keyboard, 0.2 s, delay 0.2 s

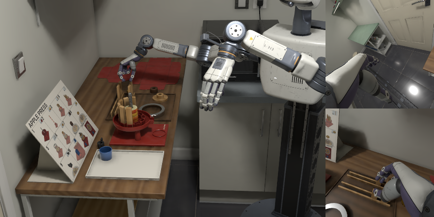R -223 917 2125, -5 90 -43, -99 0 12, 23, tips 15 28 124, 24 66 126, 6 66 125, -10 40 66, -21 39 59. L 139 642 1300, 0 100 0, 59 0 81, 96, tips 15 12 123, 21 -106 124, 4 -106 125, -13 -107 122, -28 -104 102. Base. Camera 1059, -2 46 89, 100 4 0

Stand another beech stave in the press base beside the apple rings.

R> a1 f16
